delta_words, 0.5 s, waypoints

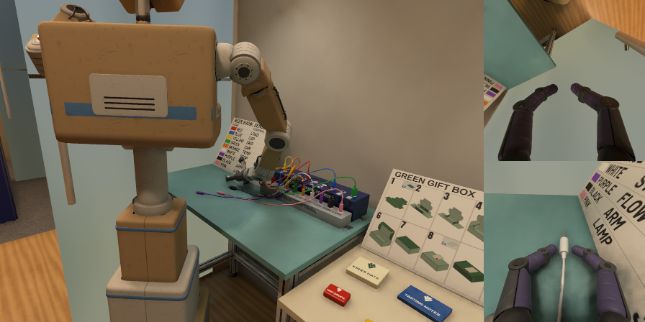R -35 501 1328, -54 41 73, 81 0 59, 22, tips 0 -20 146, 0 19 147. L -464 222 1187, -9 94 33, -97 -1 -24, 20, tips 0 18 146, 0 -18 147. Base. Camera 1352, 1 29 96, 100 -3 0

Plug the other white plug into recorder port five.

R down 6 near 1 tipaway 0 close 22t500506500i500492500 L right 0 open 1t500501500i500500499 B500500500
